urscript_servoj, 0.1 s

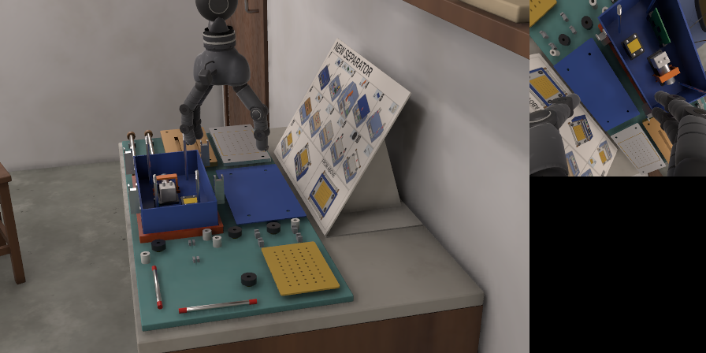R joints 132 11 -123 102 -59 34 32, 729 46 143, 3 0 -100, -83 55 -2, 125, tips 0 -76 178, 15 72 179, -15 71 179. Torso joints 523. Base. Camera 580 -1284 650, 15 90 -41, 98 -18 -2
servoj([2.3017, 0.1961, -2.1389, 1.7851, -1.0233, 0.5864, 0.5666])
rq_move(46)
set_thumb([0.000, -0.076, 0.178])
set_index([0.015, 0.072, 0.179])
set_middle([-0.015, 0.071, 0.179])
set_torso([0.523])
set_base([0.000, 0.000, 0.0000])

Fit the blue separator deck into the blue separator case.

servoj([2.3068, 0.1732, -2.2051, 1.7558, -0.9633, 0.5788, 0.2189])
rq_move(87)
set_thumb([0.000, -0.065, 0.179])
set_index([0.015, 0.064, 0.180])
set_middle([-0.015, 0.064, 0.180])
set_base([0.000, 0.000, -0.0003])
